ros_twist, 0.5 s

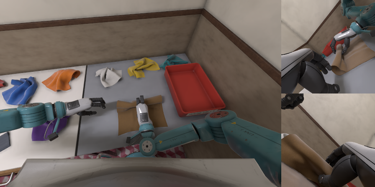R 412 4 41, 79 8 -60, 60 6 80, 24, tips 16 27 124, 21 66 125, 4 67 125. L 359 202 78, 25 -35 -91, -43 80 -42, 40, tips 15 -19 124, 21 -74 125, 4 -74 125. Base. Head 0 57. Camera 143 0 555, 54 0 -84, 0 -100 0

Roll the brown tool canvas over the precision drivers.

right_twist: {linear: {x: 0.022, y: 0.002, z: 0.001}, angular: {x: 0.00, y: 0.00, z: 0.00}}
right_gripper: {position: 0.009}
right_thumb: {thumb_x: 0.000, thumb_y: 0.000, thumb_z: 0.000}
right_index: {index_x: 0.000, index_y: 0.000, index_z: 0.000}
right_middle: {middle_x: 0.000, middle_y: 0.000, middle_z: 0.000}
left_twist: {linear: {x: 0.022, y: 0.002, z: -0.001}, angular: {x: 0.00, y: 0.00, z: 0.00}}
left_gripper: {position: 0.040}
left_thumb: {thumb_x: 0.000, thumb_y: 0.000, thumb_z: 0.000}
left_index: {index_x: 0.000, index_y: 0.000, index_z: 0.000}
left_middle: {middle_x: 0.000, middle_y: 0.000, middle_z: 0.000}
cmd_vel: {linear: {x: -0.017, y: -0.001}, angular: {z: 0.000}}
head: {pan: 0.00, tilt: 0.00}
